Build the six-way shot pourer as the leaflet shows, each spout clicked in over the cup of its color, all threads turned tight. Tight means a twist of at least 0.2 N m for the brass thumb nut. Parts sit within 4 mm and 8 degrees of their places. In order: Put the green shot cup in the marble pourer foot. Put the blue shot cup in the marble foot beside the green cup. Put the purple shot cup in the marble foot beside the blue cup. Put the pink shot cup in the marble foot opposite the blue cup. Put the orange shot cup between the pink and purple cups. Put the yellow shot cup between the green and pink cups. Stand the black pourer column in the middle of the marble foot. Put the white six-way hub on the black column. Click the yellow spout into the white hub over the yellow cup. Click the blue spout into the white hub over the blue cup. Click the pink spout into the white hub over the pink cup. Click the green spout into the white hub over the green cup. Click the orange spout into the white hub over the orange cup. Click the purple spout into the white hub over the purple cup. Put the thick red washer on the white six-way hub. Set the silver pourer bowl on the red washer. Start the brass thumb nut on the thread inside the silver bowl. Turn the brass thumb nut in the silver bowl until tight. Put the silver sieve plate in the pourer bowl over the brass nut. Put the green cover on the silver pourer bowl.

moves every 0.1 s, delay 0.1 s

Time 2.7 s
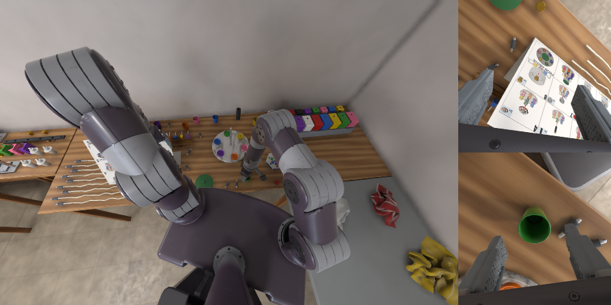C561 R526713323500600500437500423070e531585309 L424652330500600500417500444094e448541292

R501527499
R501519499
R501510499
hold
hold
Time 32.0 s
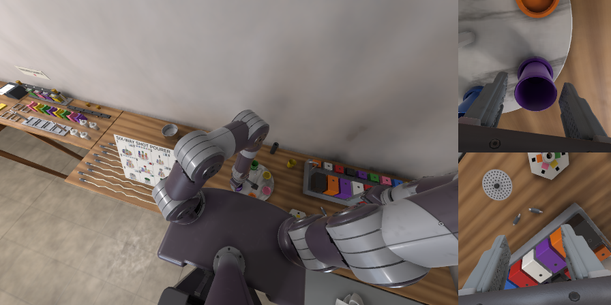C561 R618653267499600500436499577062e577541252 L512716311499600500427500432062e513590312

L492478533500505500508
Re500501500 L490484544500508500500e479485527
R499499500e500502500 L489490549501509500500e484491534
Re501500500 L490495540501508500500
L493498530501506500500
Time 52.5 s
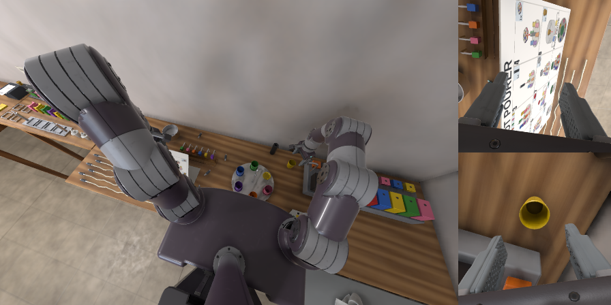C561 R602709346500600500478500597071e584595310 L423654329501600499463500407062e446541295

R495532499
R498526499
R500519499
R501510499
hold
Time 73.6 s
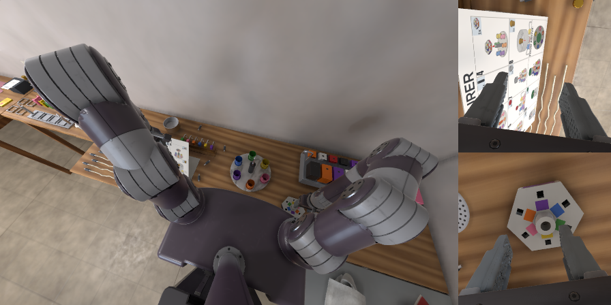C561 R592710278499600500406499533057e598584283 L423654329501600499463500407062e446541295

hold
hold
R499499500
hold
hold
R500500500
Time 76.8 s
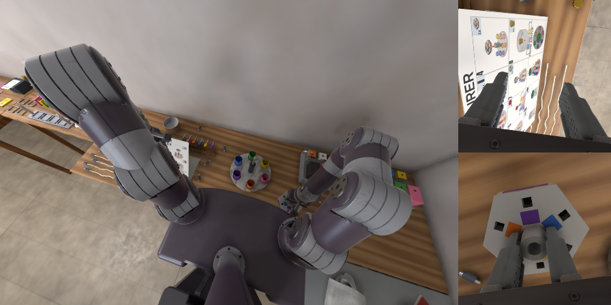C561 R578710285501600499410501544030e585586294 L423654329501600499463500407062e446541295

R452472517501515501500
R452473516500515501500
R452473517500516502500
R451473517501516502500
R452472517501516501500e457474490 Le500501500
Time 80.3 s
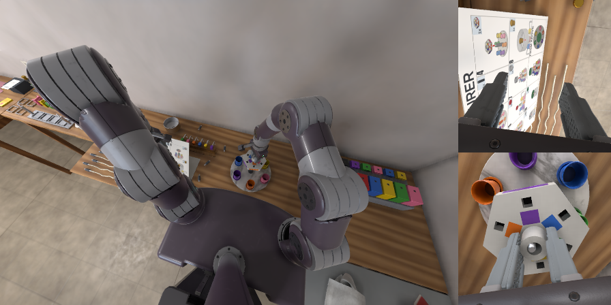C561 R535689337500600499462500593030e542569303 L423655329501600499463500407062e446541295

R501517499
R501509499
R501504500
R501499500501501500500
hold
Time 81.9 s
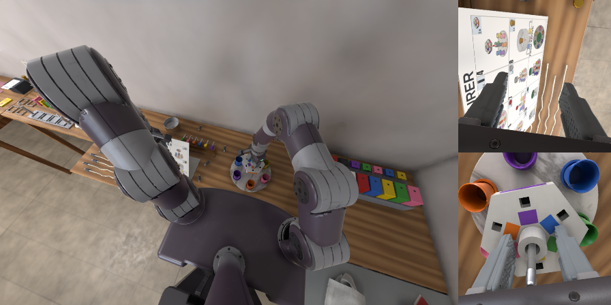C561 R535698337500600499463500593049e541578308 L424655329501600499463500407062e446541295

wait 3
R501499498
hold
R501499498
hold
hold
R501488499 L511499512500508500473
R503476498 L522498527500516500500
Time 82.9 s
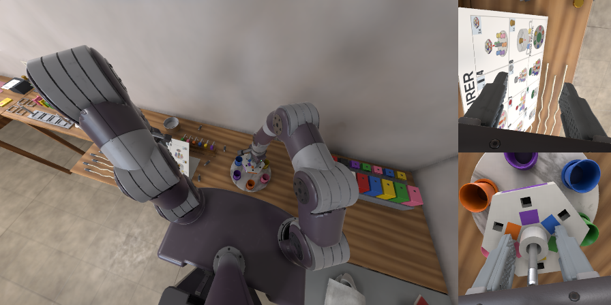C561 R535698337500600499463501593049e541578308 L424655330501600499462500407061e446541295

R512467496500502500500 L529498537500521500500
R523464495500504500500 L532500540501523500500
R536465493500506500500 L533504542501524500500
R544468490500508500500 L532508541501524500500
R548470488500508500500 L531514540501525499500
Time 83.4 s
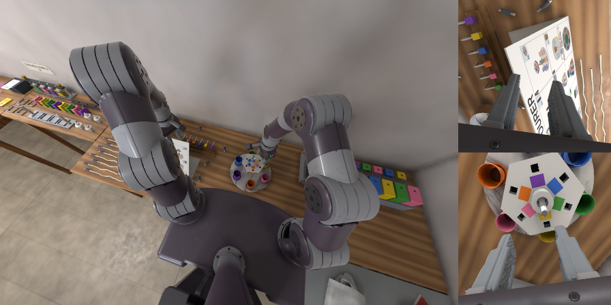C561 R546681335500600500469500595049e547565300 L439656349500600498430499429035e451545305

R548472485500508500500 L530520538501525499500
R547475479499508499500 L527527535501524499500
R546478473499509499500 L524534531501524500500
R544481469499509499500 L520541526501524500500
R543483465499508499500 L516545521501525499500
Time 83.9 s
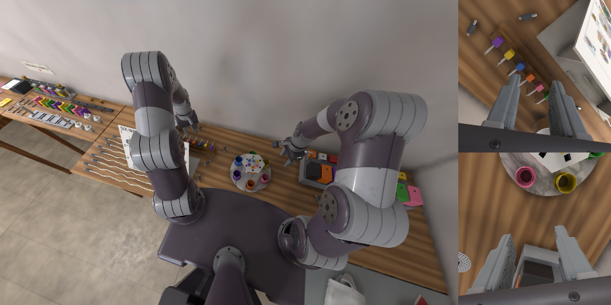C561 R570668324499600501484499599049e561553288 L453671367500600498406499465035e456556323

R541486462499508499500 L514547517501525499500
R539488460500508500500 L512548515502524500500
R539489458500508500500 L510547513502523500500
R538489456499509499500 L509545512502522500500
R537491455498509499500 L507539509501519500500
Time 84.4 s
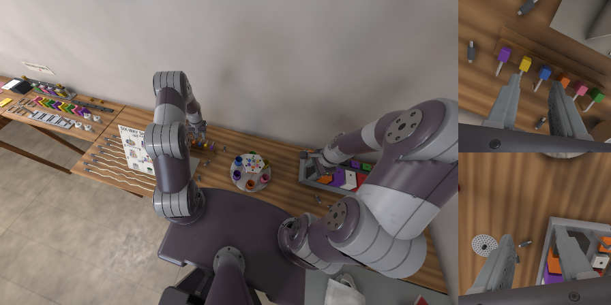C561 R590661305499600501498499600049e570546273 L459696376500600498400500508035e460577338

R536492455499508499500 L504532505501516500500
R536492455499508499500 L502519502
R534492454499508499500 L501506500501503500500
R534492455499508499500
R532493458499508499500
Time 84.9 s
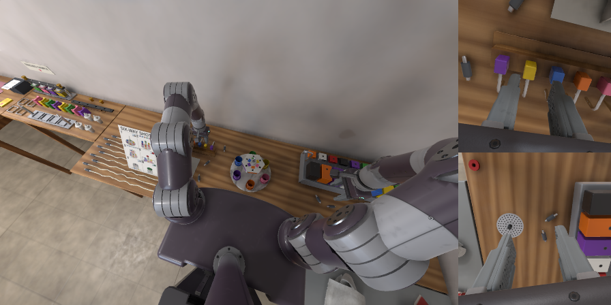C561 R607657282499600501513499599049e575543259 L461707378500600499403500525035e461589344

R528494463498507499500
R523495471498505499500
R513497483
hold
R501499498
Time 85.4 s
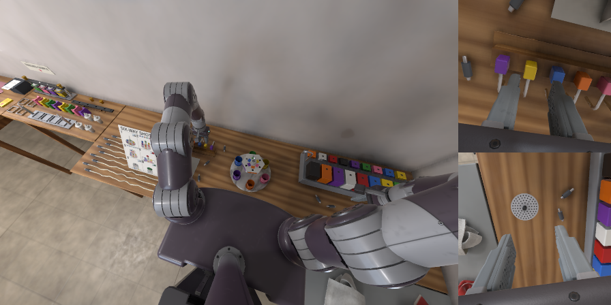C561 R618655268499600500522500598049e579542253 L461707378500600499403500525035e461589344

R500499498
R500499498500501500500
hold
L500501499
L503512499500502499500
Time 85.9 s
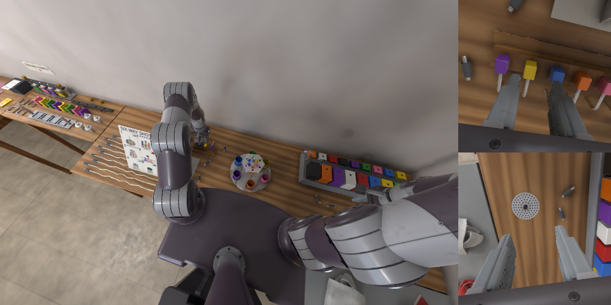C561 R619655268500600500523500597049e579542253 L461707378500600499403500525035e461589344

L505523500500503499500
L504528500500503500500
L502526500
R499500499 L500521499
L500515499
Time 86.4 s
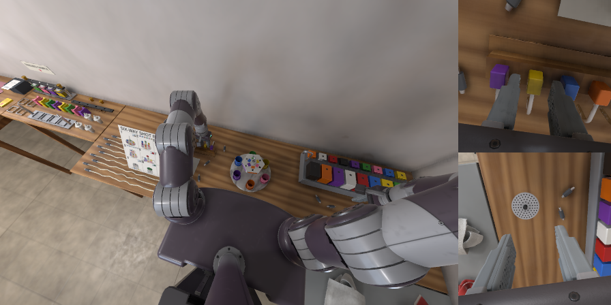C561 R619655268500600500523500597049e579542252 L463719378500600498404501529035e462598346

L500508498
hold
hold
L499499500501500500465
L499499500
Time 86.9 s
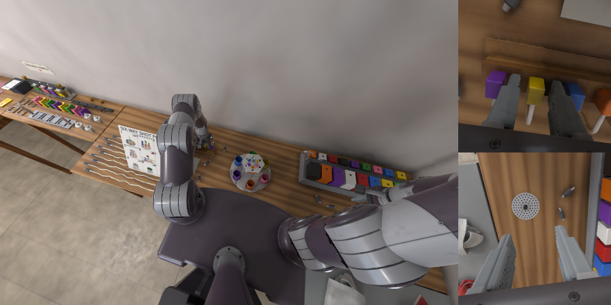C561 R618655268500600500523500597049e579542253 L463722378500600499404500529035e462602347

hold
hold
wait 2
L500487499
L501475498
L509465495500503500500
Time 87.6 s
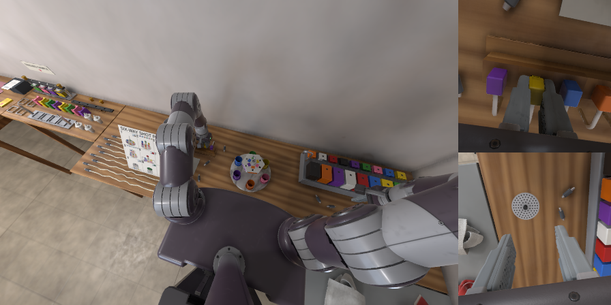C561 R618655268500600500523500597049e579542252 L463719378500600500404500529016e462601346

L519462490499506500500
L533465484499510500500
L543472480499514500500
L549477478499516500500
L550480477499516499500
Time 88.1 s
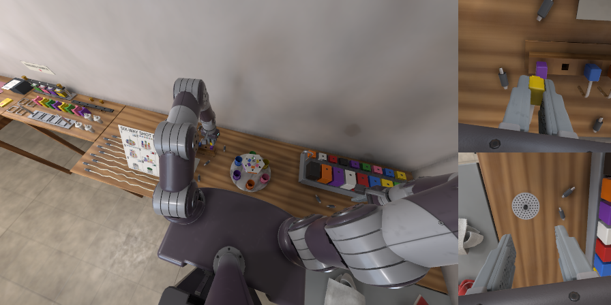C561 R618655268500600500523500597049e579542253 L477702372499600500410499544016e470584341

L550481476499515499500
L550480476500515499500
L551480477500516499500
L551481477499516499500
L550482477499516499500
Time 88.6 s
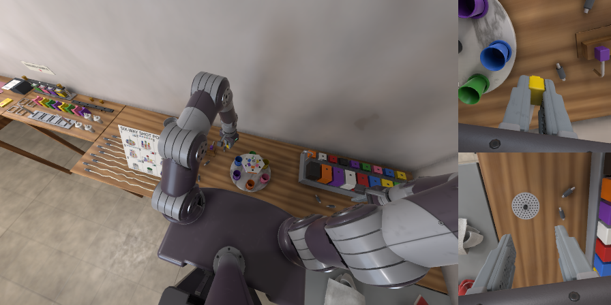C561 R618655268500600500523500597049e579542253 L503692360499600500426500567016e487574331

L550482476499516500500
L551483476499516500500
L552485476500515499500
L551489477500515499500
L546494478499514499500
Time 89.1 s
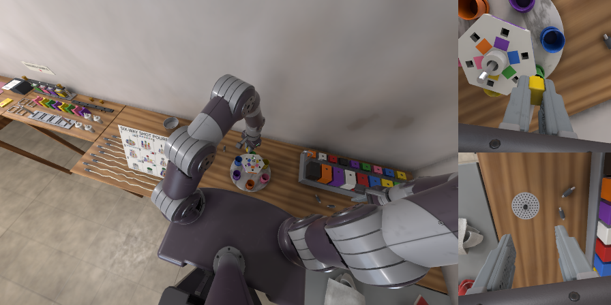C561 R618655268500600500523500597049e578542253 L529684348499600500447499585016e502569319

L537504482499513499500
L526513487500510499500
L513512493500506499500
hold
hold
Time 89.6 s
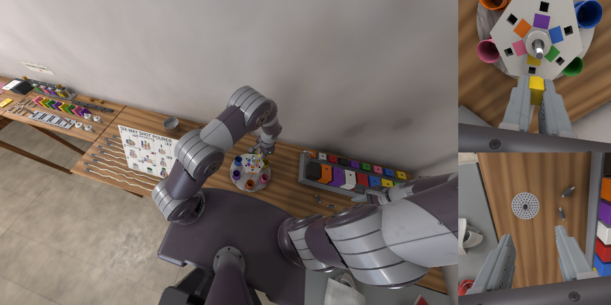C561 R618655268499600500523500597049e578542253 L543687341499600499463500593016e511573314

L499499499
L500500499
L501506498
L502511497500501500500
L501513498499501501500
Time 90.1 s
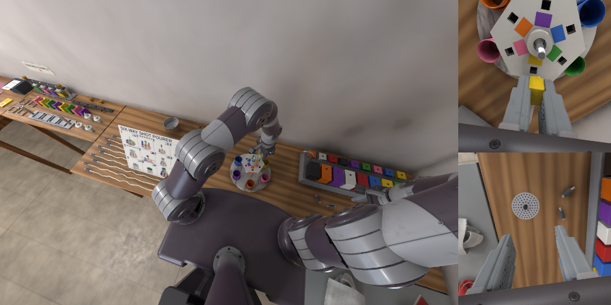C561 R618655268499600500523500597049e578542253 L544689341500600499463500593016e512574315

L500511499499500502500
L499510499499500503500
L499509499499500504500
L499510499499500504500
L499511499499500503500
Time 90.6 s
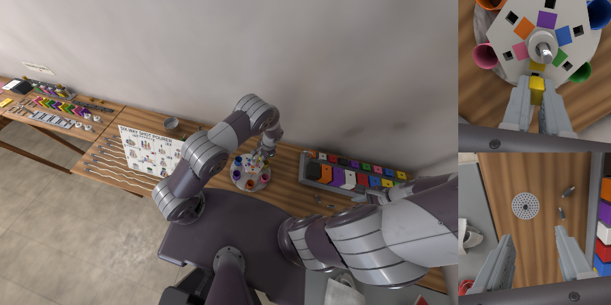C561 R618655268500600500523500597049e578542253 L545695340495600498463500593016e515580316

L498512499499500502500
L497513499498500503500
hold
L498508499
hold
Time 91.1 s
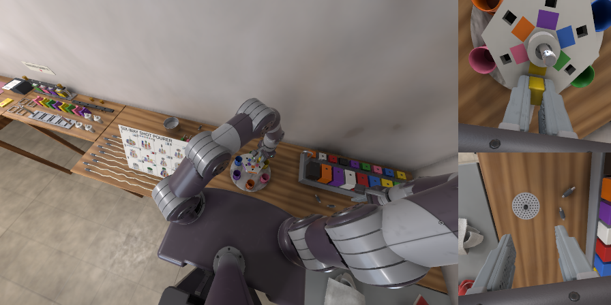C561 R618655268500600500523500597049e579542253 L545698341492600496464500593016e518584318

hold
L498509498499500502500
L497512498498500503500
L497511498498499503500
hold
hold
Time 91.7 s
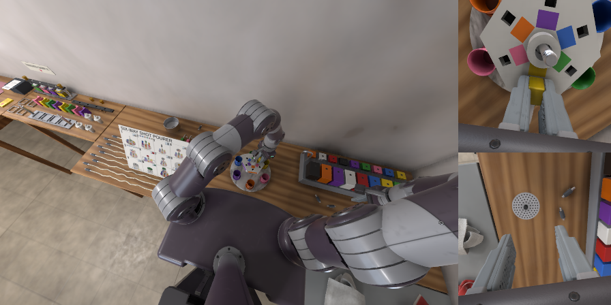C561 R618655268500600500523500597049e579542253 L545699341490599496464500593016e518586318

L498504499
L498501499499500501516
hold
L498500499
hold
hold
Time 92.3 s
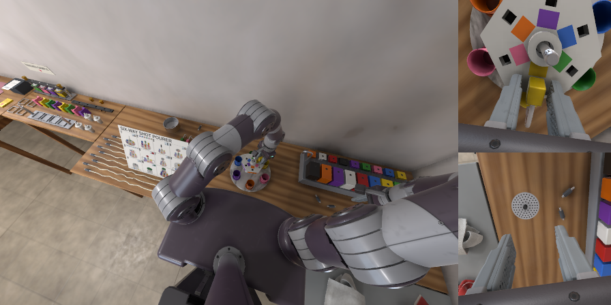C561 R618655268499600500523500597049e578542253 L544699340489599495464501593032e518586317

hold
hold
hold
L499488499
L498476500500498500500
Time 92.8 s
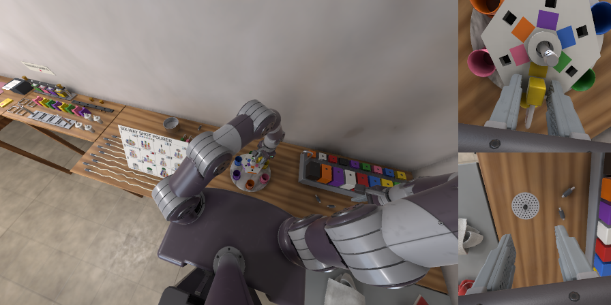C561 R618655268499600500523500597049e578542253 L544699340488599495464501593032e518586317

L490471503501490499500
L481476507501480498500
L473487510501470498500
L468498513502462498503
R499499500 L467504514503459498500
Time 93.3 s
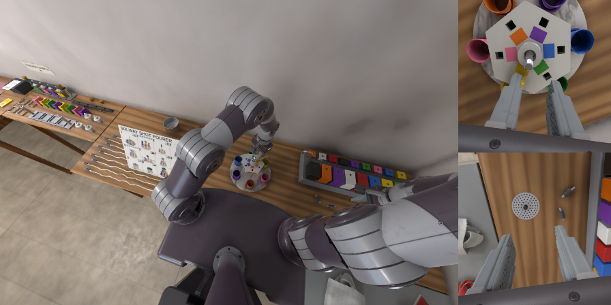C561 R618655268499600500523500597049e578542253 L536688344493600493435500576032e511576318

L467505514503459498500
L467505513504460498500
L466505513504460499500
L466505513503460500500
L466505514503459500500
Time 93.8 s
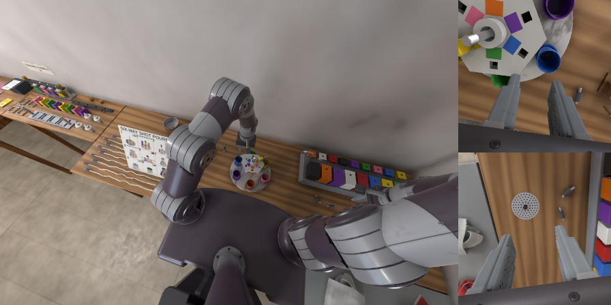C561 R618655268499600500523500597049e578542253 L520691352500600497401500511035e500573324

L466505514502459500500
L466506514501460500500
L465506513500460501500
L465505513500459501500
Re500501500 L466505513500459500500e480503514
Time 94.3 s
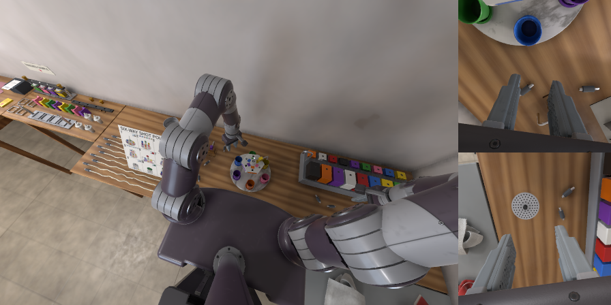C561 R618655268499600500523500597049e579542253 L502695359500600499419499441035e490575330

L466505513501459500500
L466505513501460501500
L466505513500460501500
L466505513500459500500
L466505514500459500500
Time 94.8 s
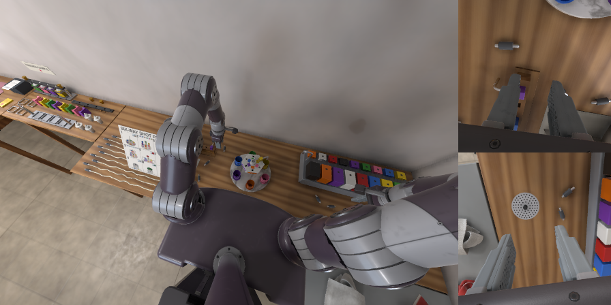C561 R618655268499600500523500597049e579543253 L485698367500600499481499402035e478577337

L466506513500459501500
L466505514501459501500
L467506513501460501500
L466506513501459500500
L466507513500459500500
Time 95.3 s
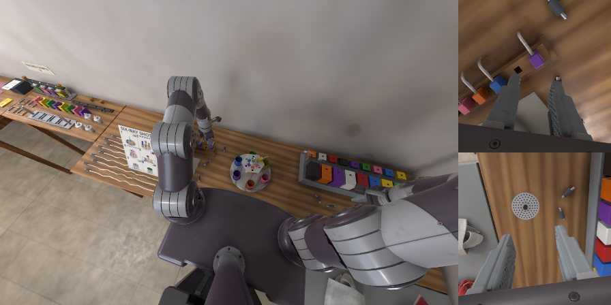C561 R618655268499600500523500597049e579543253 L468701375500600499553499415035e467582341

L467508513500460501500
L470510512500461501500
L474512510501464501500
L484508506501477500500
hold
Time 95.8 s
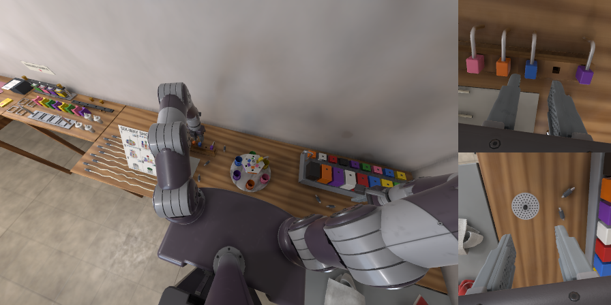C561 R619655268500600500523500597049e579543252 L453707381500600499595499469035e456590344

hold
hold
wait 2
L500499499
hold
hold
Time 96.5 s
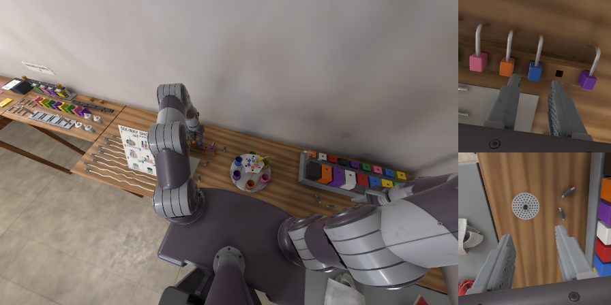C561 R619655268500600500523500597049e579543252 L453707381501600499596499471035e455590344

L501512498
L501525498
L500530499
L500526500
L500521499
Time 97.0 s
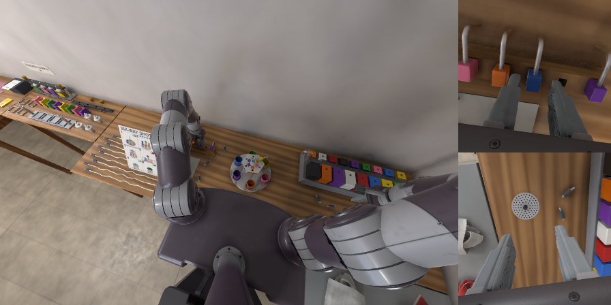C561 R619655268500600500523500597049e579543253 L453717381501600499596499471035e455598346

L500515499
L500508499
hold
hold
L499499499500500501465
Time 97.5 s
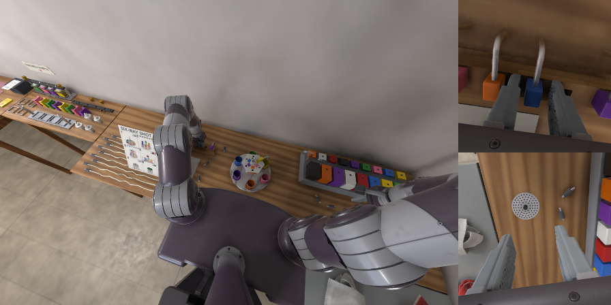C561 R619655268500600500523500597049e579543253 L453723381501600499596499471035e455604347

hold
L500499499
hold
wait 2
L502488498
L506477496500502500500
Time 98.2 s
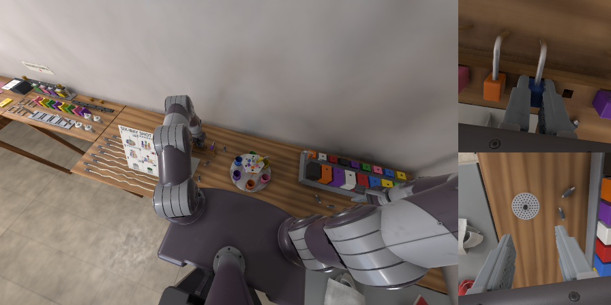C561 R619655268500600500523500597049e579543253 L453723381500600499596500471016e455604347

L513471493500508500500
L518473490500517499500
L519479489499527499500
L517484490499535500500
L516488491499539500500
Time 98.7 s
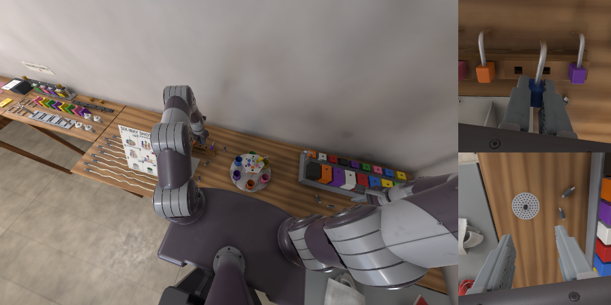C561 R618655268500600500523500597049e579543253 L459710378500600500587500450016e460592344

L517489491500541500500
L518490490500540500500
L518490490500539500500
L518491490499540499500
L519492489499540499500
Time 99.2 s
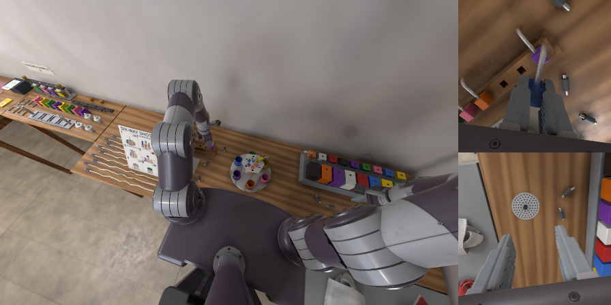C561 R619655268500600500523500597049e579543253 L468705373499600500532500405016e466585341

L519493489500540500500
L518493490500540500500
L518493490500540500500
L518493490499539500500
L519493489499539500500
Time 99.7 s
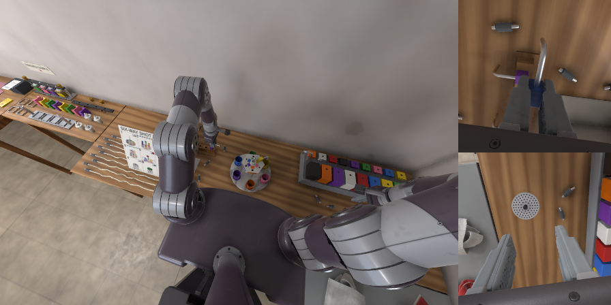C561 R618655268500600500523500597049e579543253 L478701368500600500461500408016e473580338

L519494489500539499500
L519494490500540499500
L518494489500540500500
L519494490500540500500
L518494490500540500500
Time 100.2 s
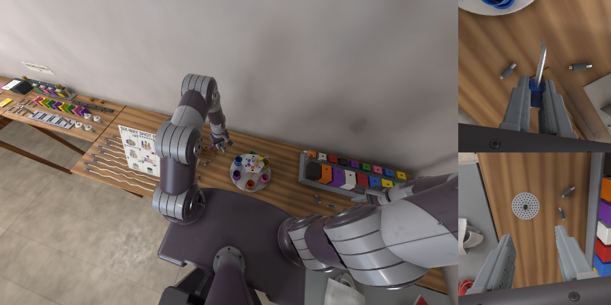C561 R618655268500600500523500597049e579543253 L488698363500600500409500457016e480577335

L518494489499540500500
L518494489499539500500
L519494490500539500500
L518494490500539500500
L518494489500540500500
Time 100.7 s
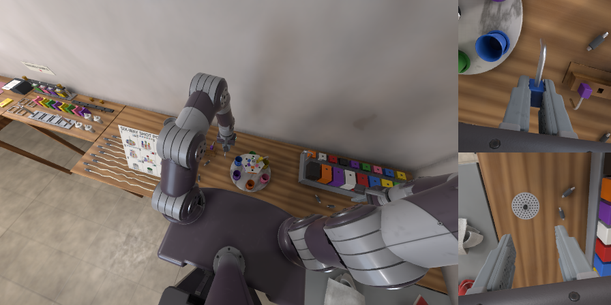C561 R618655268500600500523500597049e578543253 L498695357499600500404500528016e487574331

L518493489500540499500
L519493489499540499500
L518494490499540500500
L518494490500539500500
L518494490500539500500
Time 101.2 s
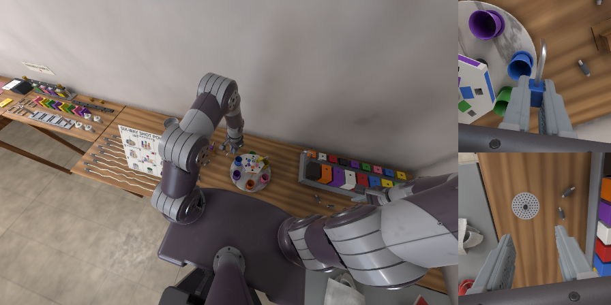C561 R618655268500600500523500597049e578543253 L508693352499600499448501585016e493572326

L518494490500540500500
L518494490500540499500
L518493489500539499500
L518493489500540500500
L518494490500539500500
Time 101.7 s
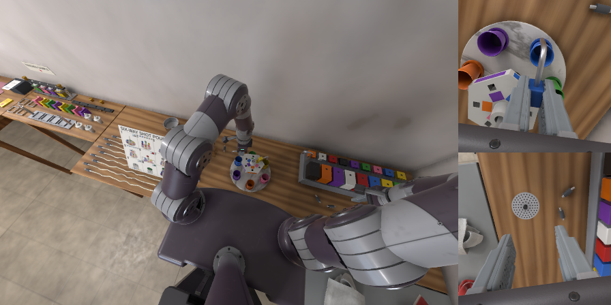C561 R618655268499600500523500597049e578543253 L518690347500600499517501599016e498570321

L517494491500537500500
L510496493500524499500
L503498497
hold
hold
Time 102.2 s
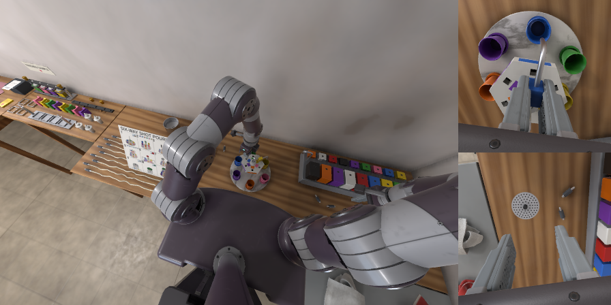C561 R618655268499600500523500597049e578543253 L525688343500600499563501578016e502569318

hold
hold
L498499499
L497499499
hold
hold
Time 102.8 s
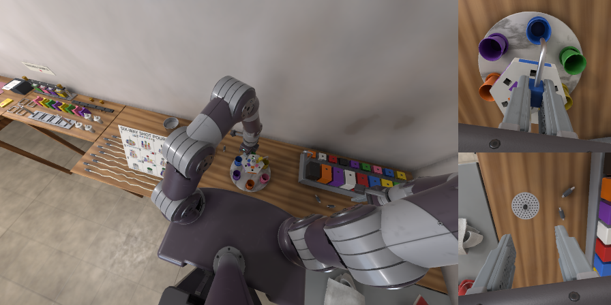C561 R618655268499600500523500597049e578543253 L524688343500600499562500578016e502569318

hold
L499505499
L499510499
L499512499499500499500
L499511499498500498500
L498510500498500497500
